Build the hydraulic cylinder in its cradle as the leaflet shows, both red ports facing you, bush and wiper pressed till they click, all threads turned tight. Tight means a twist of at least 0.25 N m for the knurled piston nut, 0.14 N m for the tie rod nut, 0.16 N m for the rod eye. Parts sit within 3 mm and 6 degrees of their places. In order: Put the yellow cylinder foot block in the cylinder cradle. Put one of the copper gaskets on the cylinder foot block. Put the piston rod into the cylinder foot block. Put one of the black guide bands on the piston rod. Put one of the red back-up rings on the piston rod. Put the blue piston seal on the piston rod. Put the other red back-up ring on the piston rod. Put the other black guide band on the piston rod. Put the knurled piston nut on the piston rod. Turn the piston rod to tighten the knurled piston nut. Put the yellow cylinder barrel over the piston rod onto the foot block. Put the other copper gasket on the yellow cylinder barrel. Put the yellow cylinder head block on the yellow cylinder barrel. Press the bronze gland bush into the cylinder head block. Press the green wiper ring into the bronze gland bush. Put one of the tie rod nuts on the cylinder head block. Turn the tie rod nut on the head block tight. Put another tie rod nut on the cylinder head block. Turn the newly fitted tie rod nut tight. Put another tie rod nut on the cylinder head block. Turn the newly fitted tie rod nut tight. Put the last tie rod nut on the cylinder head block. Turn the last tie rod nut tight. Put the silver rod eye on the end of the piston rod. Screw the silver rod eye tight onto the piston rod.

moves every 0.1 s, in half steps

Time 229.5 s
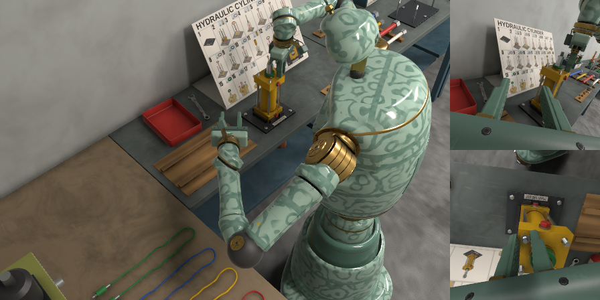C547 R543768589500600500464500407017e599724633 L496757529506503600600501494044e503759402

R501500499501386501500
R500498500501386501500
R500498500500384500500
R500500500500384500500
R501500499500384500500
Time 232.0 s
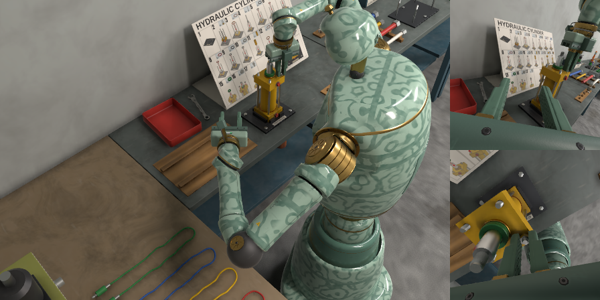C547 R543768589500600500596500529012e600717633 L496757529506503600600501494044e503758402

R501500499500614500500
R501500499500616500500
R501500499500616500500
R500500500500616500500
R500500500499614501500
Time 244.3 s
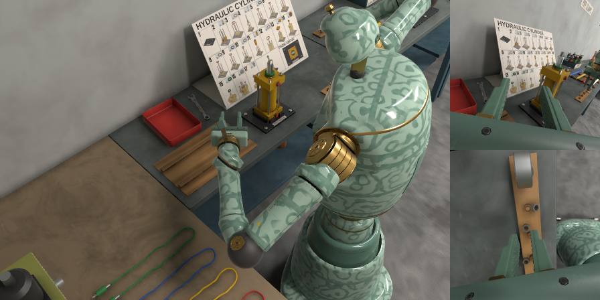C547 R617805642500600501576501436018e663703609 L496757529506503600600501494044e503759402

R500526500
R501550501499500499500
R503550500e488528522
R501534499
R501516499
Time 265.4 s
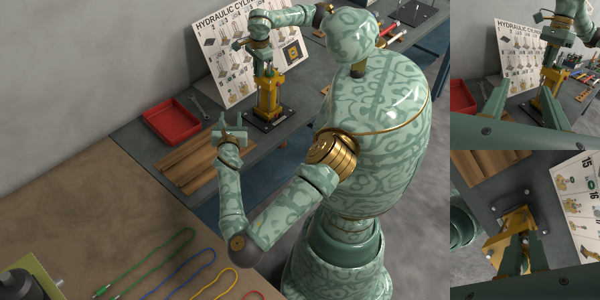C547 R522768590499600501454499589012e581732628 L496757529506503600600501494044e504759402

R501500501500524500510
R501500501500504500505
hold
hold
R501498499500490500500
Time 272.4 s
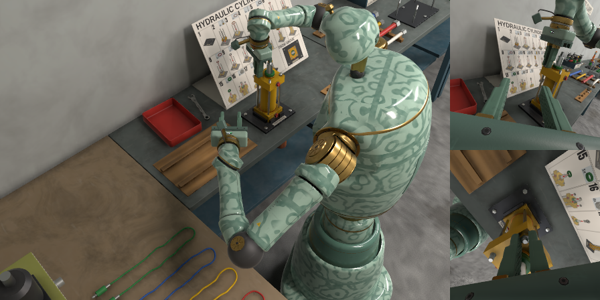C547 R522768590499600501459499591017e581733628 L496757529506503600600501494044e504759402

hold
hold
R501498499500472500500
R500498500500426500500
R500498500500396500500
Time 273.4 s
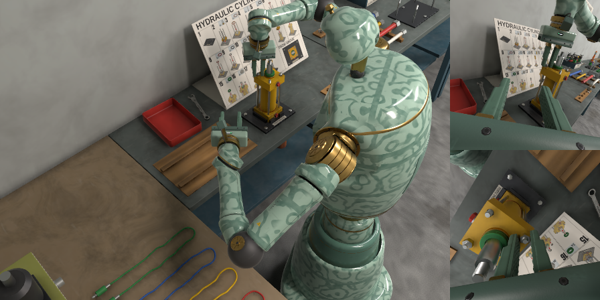C547 R522768590499600501402500480017e582725629 L496757529506503600600501494044e504759402

R500498500500384500500
R500498500500384500500
R501500499501386501500
R501500499500386503500
R500498500500384500500
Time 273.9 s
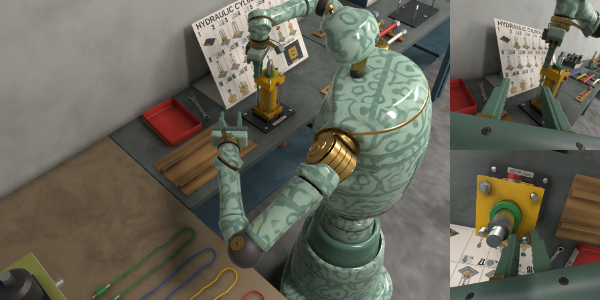C547 R522768590499600501472500404017e583719629 L496757529506503600600501494044e504759402

R501498501500384500500
R501498499500386500500
R501498499501386501500
R500500500501384501500
R500500500500384500500
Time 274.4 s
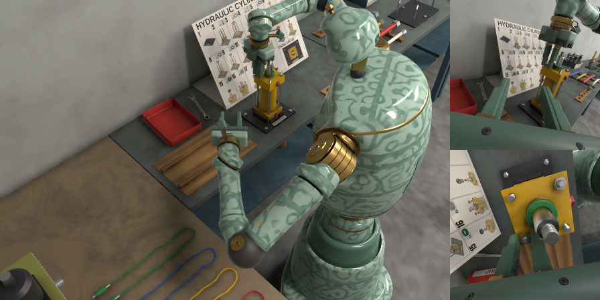C547 R522768590499600501572501431017e584715629 L496757529506503600600501494044e504759402

R500498500500386500500
R501498499500386500500
R501498499500384500500
R501500499500384500500
R500500500501384501500
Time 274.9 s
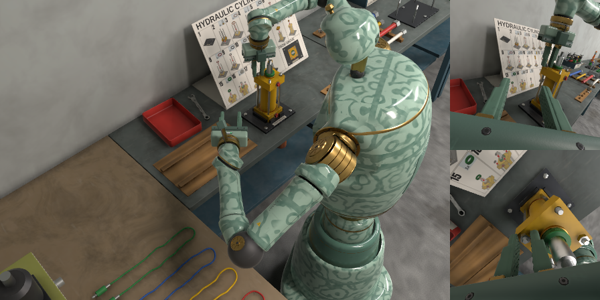C547 R522768590499600500595500532017e584711628 L496757529506503600600501494044e504759402

R500498500501386501500
R500498500500412500500
R501500499500456500500
R501500499500488500483
hold
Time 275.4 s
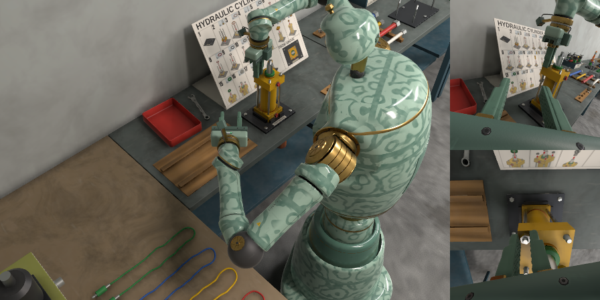C547 R522768590499600500557500582012e584709628 L496757529506503600600501494044e504759402

hold
hold
R500498500500526500500
R500498500500570500500
R500498500500602500500
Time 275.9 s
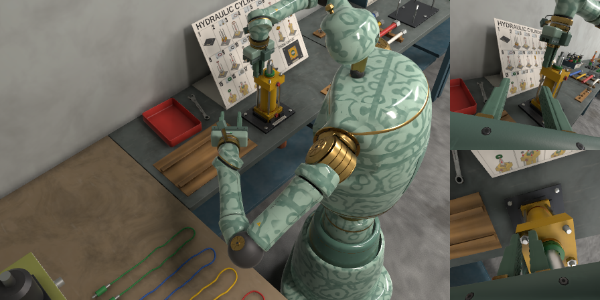C547 R522768590499600501582500557012e584709628 L496757529506503600600501494044e504759402

R500498500500610500500
R500498500497610500500
R500498500497612500500
R500498500500612500500
R500498500500610500500
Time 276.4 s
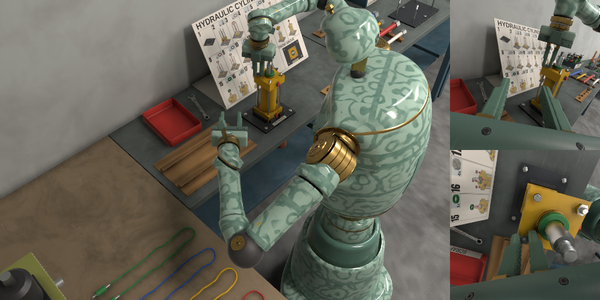C547 R522768590499600500590501457012e584713629 L496757529506503600600501494044e504759402

R500498500500610500500
R500498500500612500500
R500498500500612500500
R500498500500610500500e497508500
R500498500500610500500
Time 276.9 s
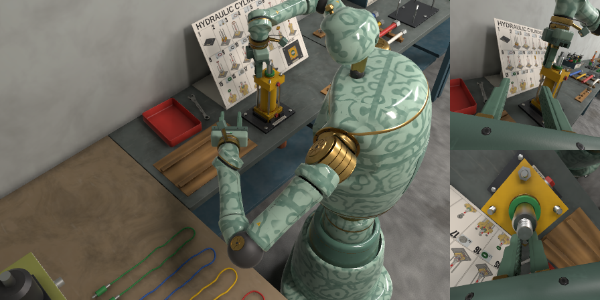C547 R522768590499600501508501400012e583717629 L496757529506503600600501494044e504759402

R500498500500612500500
R500498500499612501500
R500498500499612501500
R500498500500612500500
R500498500499612499500
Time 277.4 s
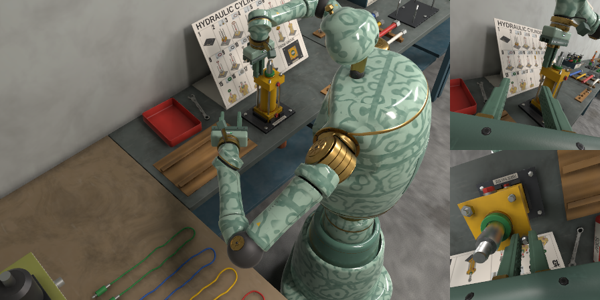C547 R522769590499600501418500443012e583722629 L496757529506503600600501494044e503758402

R501498501499612499500
R501498501500612500500
R501498501500612500500
R501498501500612500500
R500498500500588500500
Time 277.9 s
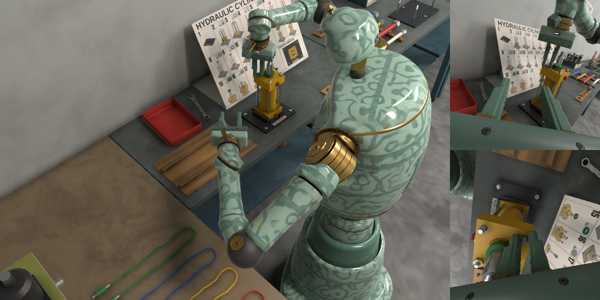C547 R522769590499600501409499541013e582727629 L496757529506503600600501494044e503758402

R500498500500544500500
hold
hold
R500500500500500500510
R500500500500500500504
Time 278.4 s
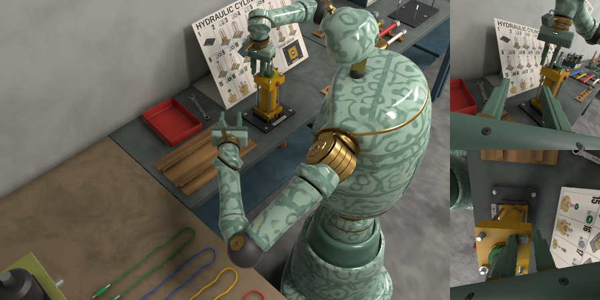C547 R522768590499600501414499550023e582728629 L496757529506503600600501494044e503758402

R503496497
R501472501
R495452514500498500500
R477464552500482500500
R464486589501462501500
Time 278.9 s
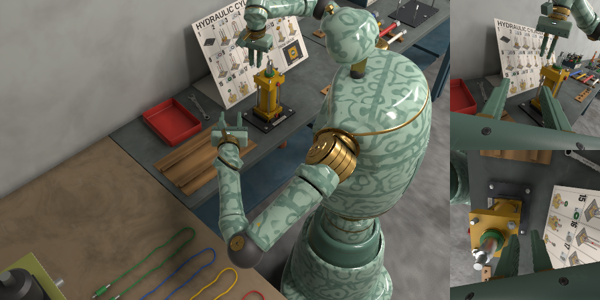C547 R518761598499600501409499542017e582723629 L496757529506503600600501494044e503758402

R484502594504436504500
R515514579507414504500
R550524555509404502500
R577530538510402501500
R590534529511402500500
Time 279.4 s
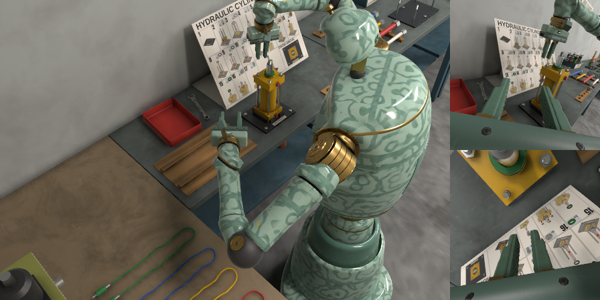C547 R529767615496600506408498462017e597721633 L496757529506503600600501494044e503759402

R596534526511402500500
R597536524511404497500
R596536523513404495500
R596536523514404494500
R597534524514404494500
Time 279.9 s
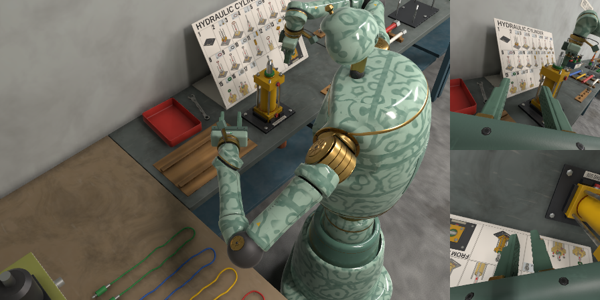C547 R555777622491599511475509404017e628724632 L496757529506503600600501494044e503759402

R597534524514404491500
R597536524515404489500
R594536524515404489500e605504442
R594534524516404488500
R596534526516404488500
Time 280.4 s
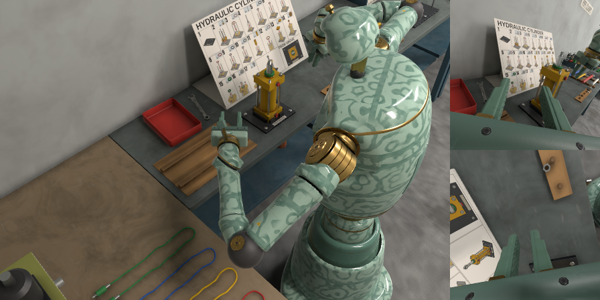C547 R581787629488598517561521423017e657725617 L496757529506503600600501494044e504759402

R597534524518406487500
R597534524519406485500e572468419
R596534523519404485500e555468423
R594534524521406484500e544462429
R596534526522406482500e529458439
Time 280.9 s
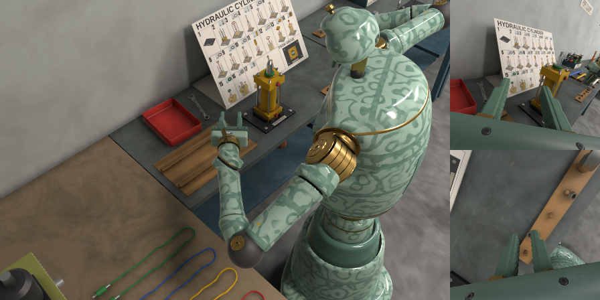C547 R608797635484596522599516504017e676716596 L496757529506503600600501494044e504759402

R596534526520406481500e516450453
R592532525520410481500e492426482
R575526522519426482500e475420507
R555518518515446487500e468438520
R527510509508470494500e479468514
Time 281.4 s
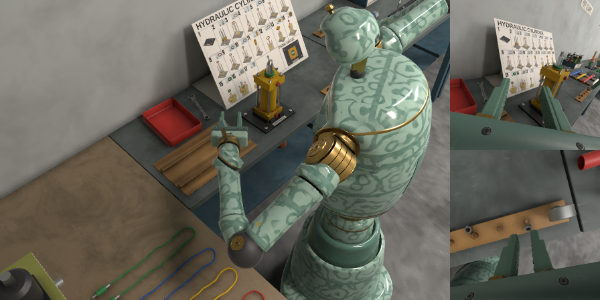C547 R628804641482595526575496566017e673699592 L496757529506503600600501494044e504759402

R509502502
hold
R500498500500500500500
hold
R500500500
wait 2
R497516503501504499500e495510514
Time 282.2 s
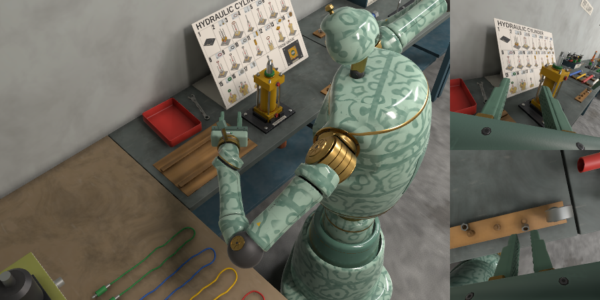C547 R628804641481595526574496567017e672698593 L496757529506503600600501494044e503759402

R495530509501508496500e491520527
R493538513501508496500e494532530
R495538512501506496500e500536524
R496528507
R497518506
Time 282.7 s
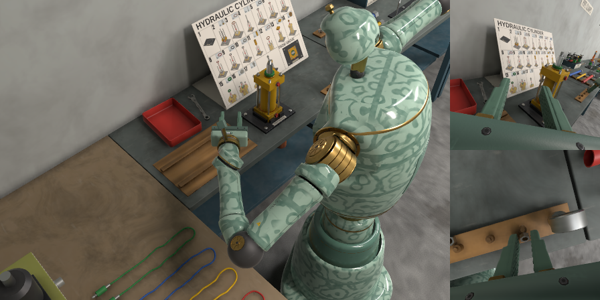C547 R627814644486595527577493563017e671705600 L496757529506503600600501494044e504759402

R499508501
hold
hold
R500498500500500500482
hold
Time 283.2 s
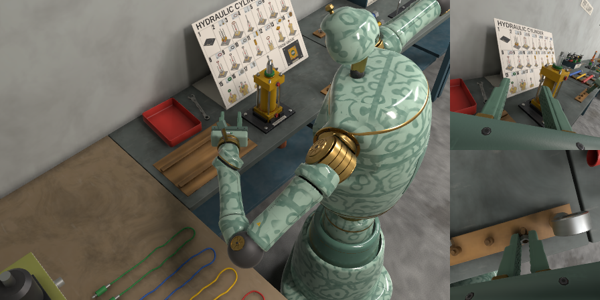C547 R626815644486595527577493563012e671706600 L496757529506503600600501494044e504759402

hold
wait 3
R500474500
R493446496e491452486
R461430480497502500500e481440494
R429424468492504500500e477450501
